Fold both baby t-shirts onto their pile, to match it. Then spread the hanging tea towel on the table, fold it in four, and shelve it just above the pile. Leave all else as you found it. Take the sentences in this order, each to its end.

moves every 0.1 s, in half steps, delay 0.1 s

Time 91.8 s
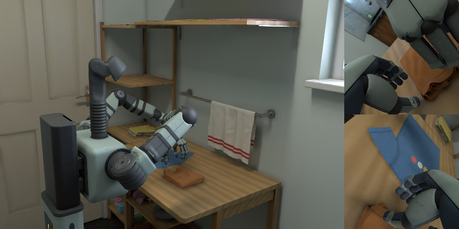C514 R490654640504599488472513595034t513516604i518562605m503563605r490563602e511578560 L511655655508599490438513577034t513484605i518438605m503438605r489437602e430582666

R516466455506518500500 L501480498502502501500
R523464445506520500500 L501480496503500503500
R526462437506520502500 L499480496503500503500
R530464432506520502500 L499482496504502501500
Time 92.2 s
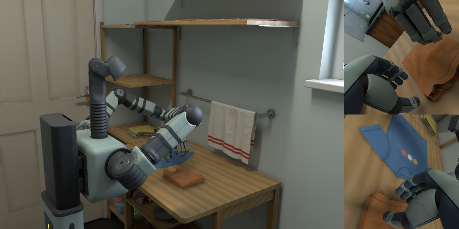C514 R494647630502600492486508599034t513516604i518562605m503563605r490563602e515574548 L511651656507599492438510578034t513484605i518438605m503437605r489437602e430579664

R532466431506520500500 L499482496504502501500
R533468429506520500500 L499482497
R534468427506518502500e513500413 L499482497501502503500
R534472431506518502500e511506417 L499484496503502503500
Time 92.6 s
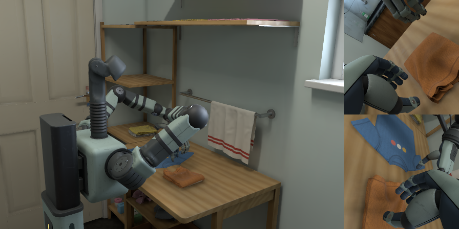C514 R501640615501600497501503600034t513516604i518562605m503563605r490563602e518570531 L511648655505600494439508579034t513484605i518438605m503437605r489437602e430577663

R533476433504520499500e505504424 L501484496
R532478437503524499500 L499484496504500501500
R532480439500528500500 L499486497504502501500
R532480437500528500500 L499488496
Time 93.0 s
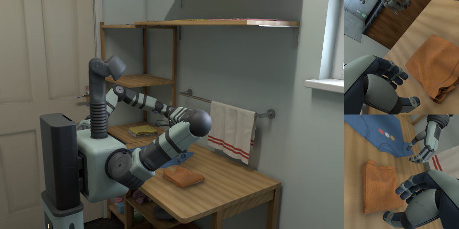C514 R507635603501600500514500599034t513516604i518562605m503563605r490563602e519571513 L511645655504600496439506579034t513484605i518438605m503437605r489437602e430575661

R535482436500528500500 L501490496501500503500
R535482436498528499500 L500490494503500503500
R537484435498528499500 L500490494503502503500
R538484433500528500500 L499492496504502501500
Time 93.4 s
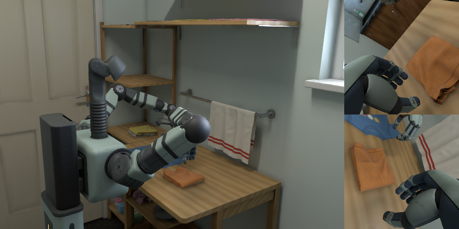C514 R516631588500600500537500593034t513516604i518562605m503563605r490563602e516572500 L512643654502600498440503580034t513484605i518438605m503437605r489437602e431574660

R539488431500528500500e492526449 L500494494504502501500
R540488431498528499500 L500494494
R533492441498524499500 L500496494501500503500
R517494470
